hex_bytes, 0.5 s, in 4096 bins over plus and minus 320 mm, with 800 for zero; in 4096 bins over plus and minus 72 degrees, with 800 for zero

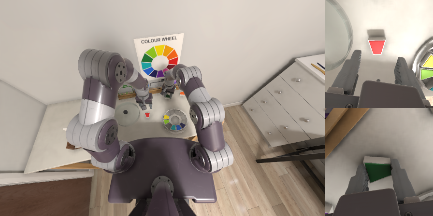R 48 728 531, 0 100 0, 93 0 -36, 38. L -110 639 378, 0 100 0, 100 0 -6, 54. Base. Head 0 60. Camera 1560, 0 87 49, 100 0 0

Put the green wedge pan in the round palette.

6B987E6FE808806670A8A7B856A8798018099FF5CE800800800800800
